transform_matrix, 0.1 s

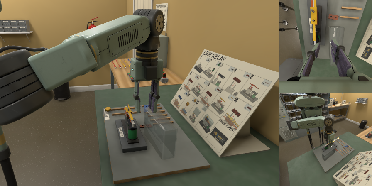R 686 66 998, -1 1 -100, 94 34 0, 35. Base. Camera 696 -510 1266, -5 93 -37, 100 5 1
matrix: -0.344 0.939 -0.005 0.686 0.939 0.344 0.014 0.066 0.015 0.000 -1.000 0.998; gripper: 0.035
base: 0.000 0.000 0.000

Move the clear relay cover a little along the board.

matrix: -0.384 0.923 0.006 0.721 0.923 0.384 0.001 0.060 -0.002 0.005 -1.000 1.001; gripper: 0.068
